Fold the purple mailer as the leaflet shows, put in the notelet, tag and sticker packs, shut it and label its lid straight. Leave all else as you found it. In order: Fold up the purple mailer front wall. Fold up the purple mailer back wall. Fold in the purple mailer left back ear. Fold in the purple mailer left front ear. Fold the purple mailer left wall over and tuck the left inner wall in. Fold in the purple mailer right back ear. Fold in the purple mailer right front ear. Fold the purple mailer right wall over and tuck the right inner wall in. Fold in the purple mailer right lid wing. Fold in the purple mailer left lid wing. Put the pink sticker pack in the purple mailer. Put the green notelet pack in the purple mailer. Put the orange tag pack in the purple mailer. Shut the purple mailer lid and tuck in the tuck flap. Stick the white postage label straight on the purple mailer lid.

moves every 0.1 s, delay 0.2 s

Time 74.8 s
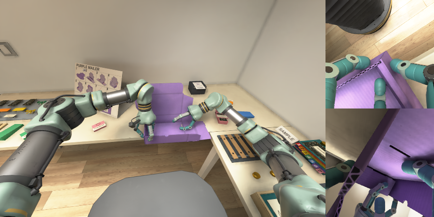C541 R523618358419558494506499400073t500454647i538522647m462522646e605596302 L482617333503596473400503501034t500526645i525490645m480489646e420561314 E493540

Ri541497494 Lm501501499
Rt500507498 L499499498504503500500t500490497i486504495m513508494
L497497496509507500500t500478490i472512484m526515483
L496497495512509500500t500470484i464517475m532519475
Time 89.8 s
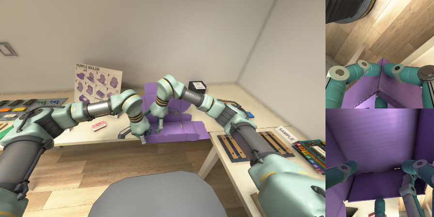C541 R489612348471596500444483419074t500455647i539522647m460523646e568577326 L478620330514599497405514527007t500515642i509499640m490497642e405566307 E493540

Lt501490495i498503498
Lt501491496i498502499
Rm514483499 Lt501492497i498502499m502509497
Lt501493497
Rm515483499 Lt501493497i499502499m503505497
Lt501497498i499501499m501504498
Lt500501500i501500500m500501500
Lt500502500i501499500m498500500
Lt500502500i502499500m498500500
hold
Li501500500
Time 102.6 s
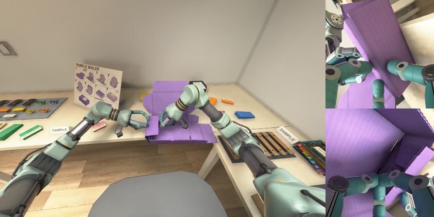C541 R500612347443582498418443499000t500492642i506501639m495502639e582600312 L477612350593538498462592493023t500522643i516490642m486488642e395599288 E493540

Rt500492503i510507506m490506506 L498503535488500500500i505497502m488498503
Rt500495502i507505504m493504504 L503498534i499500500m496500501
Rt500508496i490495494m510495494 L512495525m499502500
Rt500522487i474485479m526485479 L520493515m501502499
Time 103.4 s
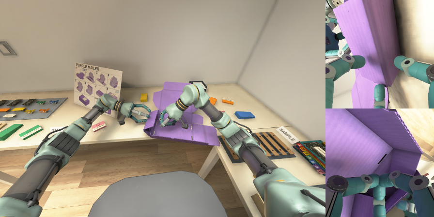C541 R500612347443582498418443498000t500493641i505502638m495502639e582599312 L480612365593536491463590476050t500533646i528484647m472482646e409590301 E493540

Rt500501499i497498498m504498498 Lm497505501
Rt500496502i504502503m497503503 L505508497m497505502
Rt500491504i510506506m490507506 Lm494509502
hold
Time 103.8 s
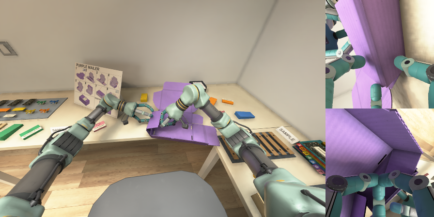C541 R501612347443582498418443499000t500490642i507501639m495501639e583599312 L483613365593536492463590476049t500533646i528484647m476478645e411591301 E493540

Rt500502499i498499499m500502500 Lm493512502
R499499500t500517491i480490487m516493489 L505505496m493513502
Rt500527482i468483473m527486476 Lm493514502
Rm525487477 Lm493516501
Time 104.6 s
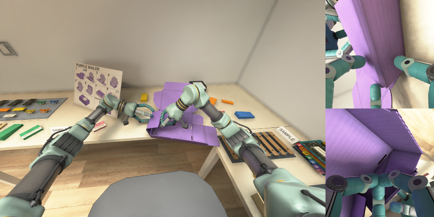C541 R501612347443582498418443499000t500491641i506501639m495500639e583600312 L483612365593535492464590477050t500533646i528484647m475477647e411592301 E493540

Rt500491503i509506505m491508506 Lm491519500
R504498499t500490503i511507505m489510506 Lm492517500
R511498498t500481504i518511505m480514506 Lm492518500
R522497497501499500500t500474503i525515504m472518505 Lm492519499
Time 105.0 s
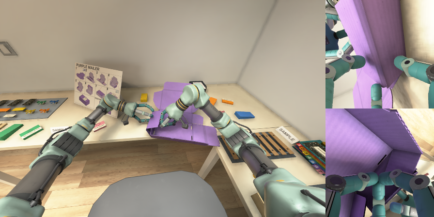C541 R500612347443582498418443499007t500485644i511504643m492503642e583599312 L483612365593535492464591477050t500533646i528484647m474479647e410592301 E493540

R534495496502498500500t500475501i524515502m473516502 Lm494521499
R545494496504496499500i516510500m480512500 Lm495522498
R553495498507493499500i507505499m491505499 Lm496523498
R558496500510490498500m498501500 Lm496524497
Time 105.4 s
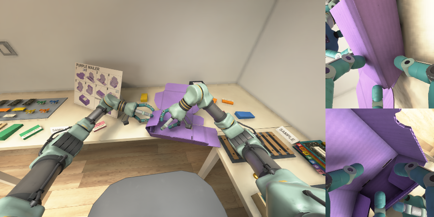C541 R507611346443582499418443497067t500458647i536520647m465521647e590599309 L483612365593535492464591477052t500533646i528484647m470478647e411592301 E493540

R560497503512488498500i500501500 Lm497525497
R560497504513487498500t500501500e543487477 Lm497526496
R560497504513487498500e541486476 Lm497526496
R560496504513487498500i499500500e539485475 Lm497526496
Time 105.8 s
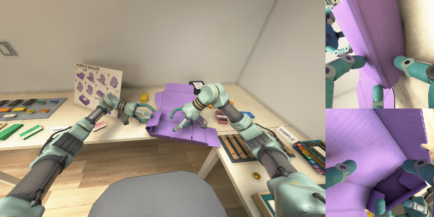C541 R524610347445583502418446483076t500454646i540523647m460523647e604595303 L483612365593535492465591478051t500533646i528484647m470480647e410592302 E493540

R560496505514486498500m501499500e538484474 Lm495525497
R559496507514486498500 Lm494525497
R556496511514486499500
R553496515513485501500
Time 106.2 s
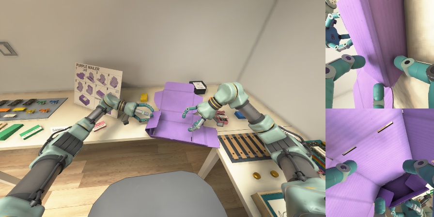C541 R543609348446584506421451463075t500454646i540523647m461523647e616590295 L483611365594535492465591478049t500533646i528484647m473483646e410592302 E493540

R549496519513485502500 Lm493525497
R545496521513485503500
R543495523513485504500
R537495524511487505500
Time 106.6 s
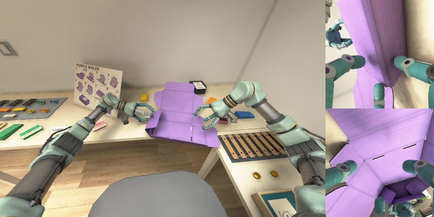C541 R559608353444582509428457445075t500454646i540523647m461523647e623585289 L483611366594535492465591478048t500533646i528484647m473483646e410591302 E493540

R529496526509490506500 Lm492525498
R514497528504496506500
R497499529498503507500
R483500529493509507500 Lm491525497
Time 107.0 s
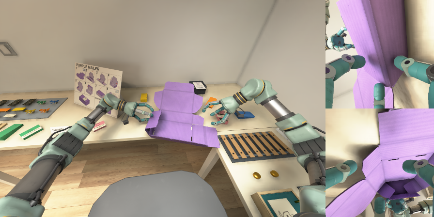C541 R570607361438578510439460431075t500454646i540523647m461522647e623582290 L483611366594535492465591478048t500533646i528484647m473484646e410591302 E493540

R475501528490512507500
R474501526490513507500
R477501522491511506500 Lm490525497
R483500516493508504500
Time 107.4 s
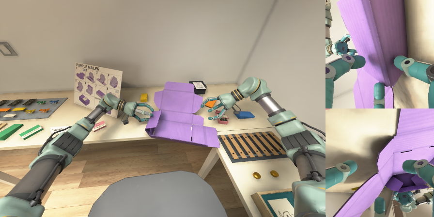C541 R566607370433574510437451439075t500454646i540523647m461522647e616583298 L483611366594535492465591478048t500533646i528484647m473484647e410591302 E493540

R490500509
Lm489525497
hold
hold
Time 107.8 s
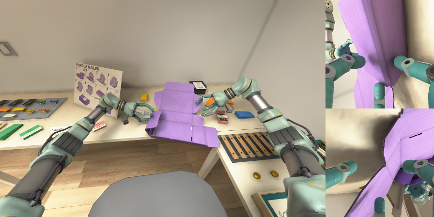C541 R561607375431571511435444448075t500454646i540523647m461522647e612584301 L483611365594534492465591478048t500533646i528484647m473484647e410591302 E493540

hold
Lm489524496
hold
R500500500 Lm488524497
hold
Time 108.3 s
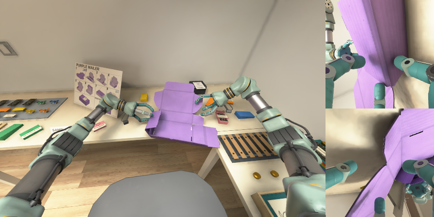C541 R560607375431571511435444449075t500454646i540523647m461522647e612584302 L483611365594534492465591478048t500533646i528484647m473484646e410591302 E493540

hold
L500508498498501502500t500504500i504498500m484521498
L497504499499501502500t500512500i511494500m476516498
L492499500501502504500i510494500m474514497
L489495499503505507500t500508500m478513497
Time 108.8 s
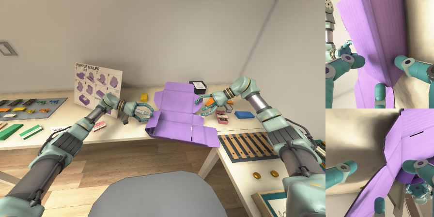C541 R560607375431571511435444449075t500454646i540523647m461522647e612584302 L482611366594535493465591479058t500537647i532482647m465485647e410591302 E493540

L486487497507508510500i504498500m493499499
L484483495511511514500m509485502
L487483493514513515500i501500500m513483502
L491484493515514516500m511487501
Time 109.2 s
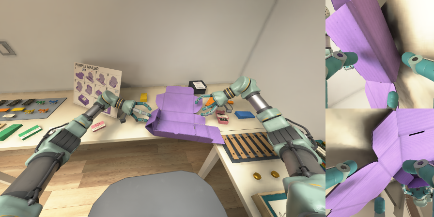C541 R560608374431571511435444449075t500454646i540523647m461522647e612584300 L478609365589544489455588487078t500545647i539477647m449491645e408586302 E493540

R499499499 L494485494516514516500m506494500
L496485494516514516500
L497485493517514515500
L498485492516514516500
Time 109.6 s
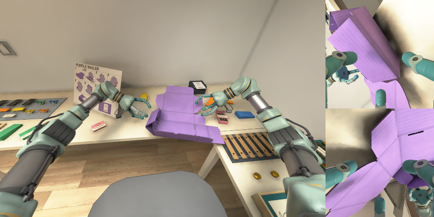C541 R560608374431571511435444449075t500454646i540523647m461522647e612584300 L476605363579560485441580509074t500545647i539478647m460478646e407576305 E493540

L500485492516514517500
L504484492514514518500
L510484492513513519500
L514484492512511521500
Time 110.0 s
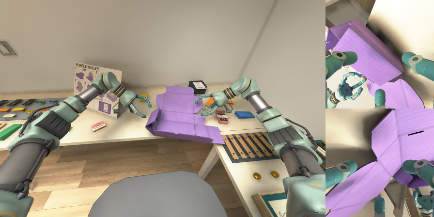C541 R560608374431571511435444449075t500454646i540523647m461522647e612584301 L476602361564575486431565531074t500545647i539478647m461478646e406567307 E493540

L518484492511510522500
L521484491510509523500
L526485490509509523500
L532487490509509523500e545469515
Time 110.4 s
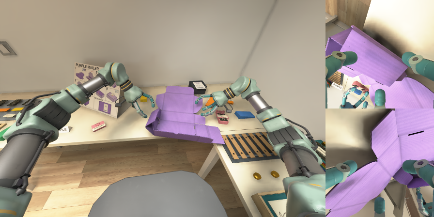C541 R560608374431571511435444449075t500454646i540523647m461522647e612584300 L480597359544589490423544547074t500545647i539478647m461478646e412557310 E493540

L545492489508510522500e557472515
L557496488507510521500
L568501487506510519500
L571506487506510518500
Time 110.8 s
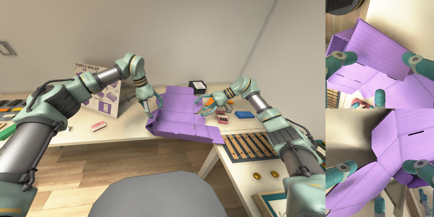C541 R560608374431571511435444449075t500454646i540523647m461522647e612584301 L492595356521598494421520558074t500545647i539478647m461478646e427547314 E493540

L562519488505508515500
L547532490504506511500
L528539493
L513537496501502503500
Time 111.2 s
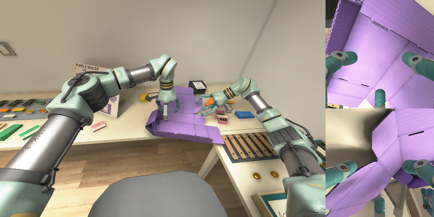C541 R560608374431571511435444449075t500454646i540523647m461522647e611584301 L511600353503600499424503565074t500545647i539478647m461478646e449544316 E493540

L504525498
L501513498
hold
hold
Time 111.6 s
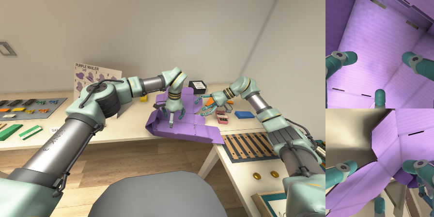C541 R560608374431571511435444449075t500454646i540523647m461522647e612584301 L515609352500600499426500567074t500545647i539478647m461478646e454549316 E493540

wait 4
L498499499
hold
hold
R503499499 L506504497501499500500
R508500500 L514511496
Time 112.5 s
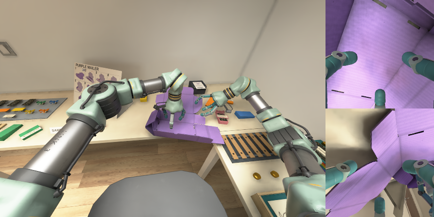C541 R560608374431571511435444449075t500454646i540523647m461522647e612584301 L515610353500600499426500567074t500545647i539478647m461478646e454550316 E493540

R512500500 L524518495500498500500
R513500500 L527523495500497500500
R510500499 L523524496
L515524497
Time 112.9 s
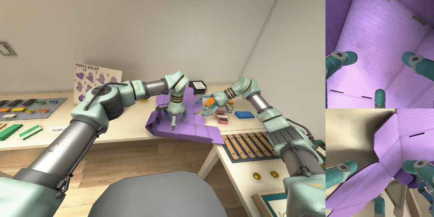C541 R563608375431571511435444449075t500454646i540523647m461522647e612584300 L519614352500600500425500566074t500545647i539478647m461478646e460553315 E493540

L506522498
L502521498
L500519498
L499518498
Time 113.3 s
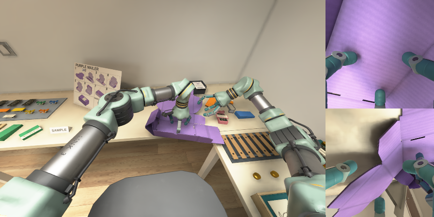C541 R564608375431571511435444449075t500454646i540523647m461522647e613583300 L524622351500600500423500564074t500545647i539478647m461478646e464558314 E493540

L493512498500498500500
L487510498500495500500m500499501
L482510498500493500500m501499501
L478510499500492501500i501500501
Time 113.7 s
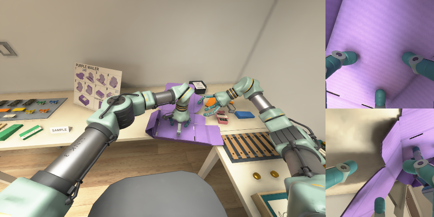C541 R565608375431571511435444449075t500454646i540523647m461522647e613583301 L524625352501600500423501564074t500545646i539478646m460477646e463560315 E493540

L475510499500492501500m504503501
L474510499500492501500t500502501i504502502m504504501
L475510498500492501500m505505501
L475510498500491501500t500503501i505503502m505506501
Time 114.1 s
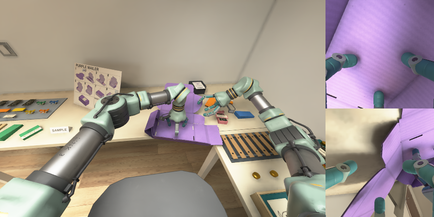C541 R564608375431571511435444449075t500454646i540523647m461522647e612583301 L519625352501600500418501558075t500544646i536476646m458474646e456560316 E493540

L476510498499491501500i506503502
L475510498499491501500m505506500e481513500
L476510498499492501500i506503502e483512500
L477511498500493502500t500503501i506503502
